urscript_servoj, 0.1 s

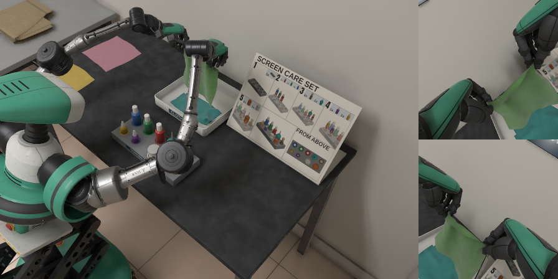R joints 134 42 -72 69 83 -75 19, 725 -220 261, 21 14 -97, 95 18 23, 0, tips 13 40 126, 21 51 126, 4 48 126, -12 47 121, -28 49 109. L joints 138 3 -83 48 80 -66 36, 741 -74 237, 20 -17 -97, -94 25 -23, 0, tips 15 -45 123, 21 -57 126, 4 -52 124, -13 -49 122, -28 -52 109. Torso joints 61. Base. Camera -159 -912 1124, 52 41 -75, 62 -78 1
servoj([2.3417, 0.7320, -1.2605, 1.2106, 1.4439, -1.3076, 0.3379]) # right
rq_move(255) # right
set_thumb([0.013, 0.040, 0.126]) # right
set_index([0.021, 0.051, 0.126]) # right
set_middle([0.004, 0.048, 0.126]) # right
set_ring([-0.012, 0.047, 0.121]) # right
set_little([-0.028, 0.049, 0.109]) # right
servoj([2.4100, 0.0544, -1.4430, 0.8374, 1.4016, -1.1600, 0.6256]) # left
rq_move(255) # left
set_thumb([0.015, -0.045, 0.123]) # left
set_index([0.021, -0.057, 0.126]) # left
set_middle([0.004, -0.052, 0.124]) # left
set_ring([-0.013, -0.049, 0.122]) # left
set_little([-0.028, -0.052, 0.109]) # left
set_torso([0.061])
set_base([0.000, 0.000, 0.0000])

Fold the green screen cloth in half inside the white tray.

servoj([2.3436, 0.7311, -1.2609, 1.2060, 1.4421, -1.3098, 0.3280]) # right
set_thumb([0.016, 0.061, 0.119]) # right
set_index([0.020, 0.039, 0.121]) # right
set_middle([0.004, 0.043, 0.123]) # right
servoj([2.4095, 0.0512, -1.4449, 0.8381, 1.3968, -1.1567, 0.6274]) # left
set_thumb([0.017, -0.053, 0.119]) # left
set_index([0.020, -0.048, 0.123]) # left
set_middle([0.004, -0.052, 0.123]) # left
set_little([-0.027, -0.052, 0.109]) # left
